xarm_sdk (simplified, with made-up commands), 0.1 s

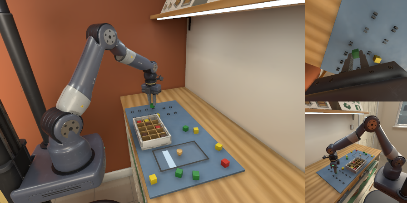R 483 307 66, 1 0 -100, 70 -72 1, 21. Base. Camera 250 -600 509, 23 88 -42, 96 -27 -5
arm.set_servo_cartesian([482.9, 307.2, 66.0, 179.7, -0.4, 44.3])
arm.set_gripper_position(164)
base.move(0.0, 0.0, 0.0)

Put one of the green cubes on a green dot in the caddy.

arm.set_servo_cartesian([476.5, 281.7, 89.6, 179.9, -0.1, 36.6])
arm.set_gripper_position(156)
